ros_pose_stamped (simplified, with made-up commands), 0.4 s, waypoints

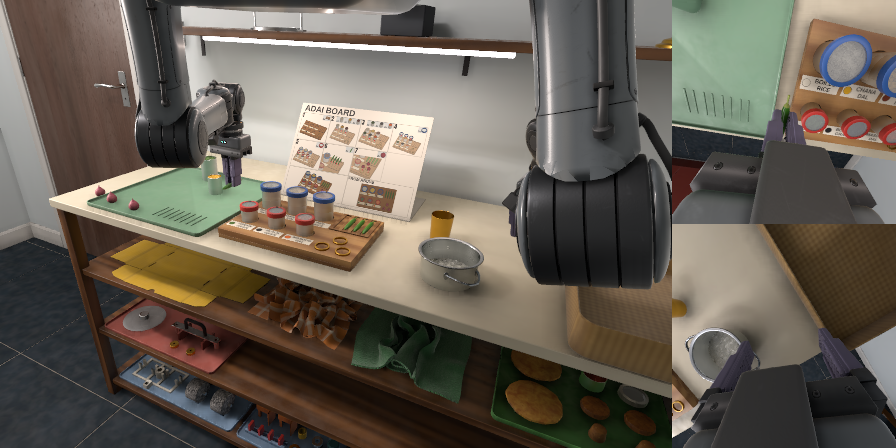R 315 -337 958, 32 -13 -94, -39 -92 0, 94. L 369 400 916, 0 1 -100, 1 -100 -1, 9. Base. Camera -441 -271 1289, 82 38 -43, 43 -90 3
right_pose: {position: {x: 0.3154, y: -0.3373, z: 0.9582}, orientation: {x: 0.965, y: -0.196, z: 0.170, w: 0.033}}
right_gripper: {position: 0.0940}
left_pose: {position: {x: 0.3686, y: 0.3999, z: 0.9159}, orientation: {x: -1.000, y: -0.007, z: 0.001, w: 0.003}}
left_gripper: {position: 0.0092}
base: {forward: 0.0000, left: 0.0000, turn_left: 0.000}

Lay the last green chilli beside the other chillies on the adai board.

right_pose: {position: {x: 0.3152, y: -0.3374, z: 0.9581}, orientation: {x: 0.965, y: -0.196, z: 0.170, w: 0.033}}
left_pose: {position: {x: 0.4073, y: 0.2616, z: 0.9344}, orientation: {x: -1.000, y: -0.007, z: 0.000, w: 0.000}}
left_gripper: {position: 0.0068}
base: {forward: 0.0000, left: 0.0002, turn_left: 0.000}
